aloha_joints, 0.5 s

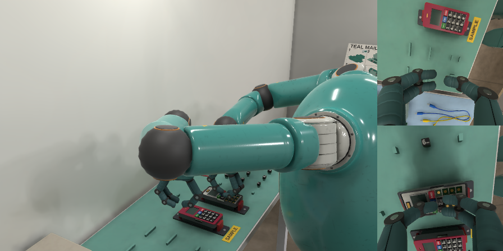R joints 75 29 -73 110 -110 90 101, 334 1 839, 0 1 -100, -99 12 0, 7, tips 0 -13 130, 12 12 131, -12 9 130. L joints 88 81 -82 129 -87 76 -105, 347 249 941, -1 0 -100, -99 -14 1, 12, tips 0 15 130, 12 -14 130, -12 -14 130. Torso joints 480. Base. Camera -147 1015 1555, 48 -79 -39, -86 -51 -2
[1.530, 1.422, -1.425, 2.260, -1.525, 1.333, -1.840, 0.09, 0.000, 0.015, 0.130, 0.012, -0.014, 0.130, -0.012, -0.014, 0.130, 1.306, 0.514, -1.282, 1.928, -1.919, 1.575, 1.766, 0.05, 0.000, -0.013, 0.130, 0.012, 0.012, 0.131, -0.012, 0.009, 0.130, 0.480, 0.000, 0.000, 0.000]

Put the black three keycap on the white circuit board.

[1.530, 1.422, -1.425, 2.260, -1.525, 1.333, -1.840, 0.09, 0.000, 0.016, 0.130, 0.012, -0.014, 0.130, -0.012, -0.014, 0.130, 1.309, 0.518, -1.277, 1.934, -1.913, 1.580, 1.768, 0.09, 0.000, -0.016, 0.129, 0.012, 0.014, 0.130, -0.012, 0.014, 0.130, 0.480, 0.000, 0.000, 0.000]
